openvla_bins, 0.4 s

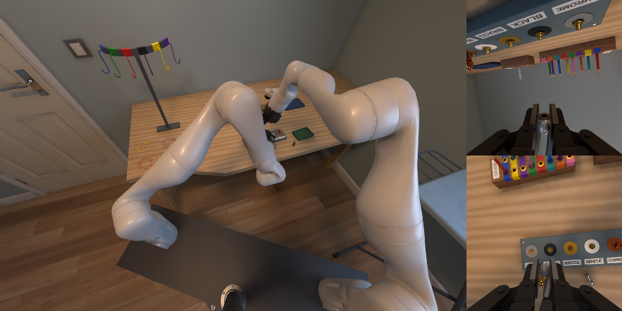R 150 -170 815, -23 30 93, 96 -6 26, 13. L 143 -131 833, 1 -66 75, -99 -11 -8, 13. Camera 717, 0 -59 -81

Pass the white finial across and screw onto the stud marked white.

128 128 128 128 128 128 0 128 128 128 128 128 128 89
